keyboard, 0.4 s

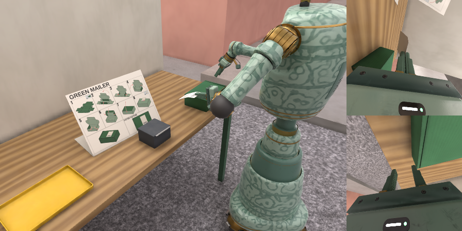R 280 646 1554, -45 88 19, -54 -10 -84, 39. L 120 628 1225, -76 17 62, -14 -98 10, 0. Base. Camera 764, -1 53 85, 100 2 0

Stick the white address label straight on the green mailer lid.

R> a12 r5 s8 k2 l4 L> d46 f1 w72 q1 x1
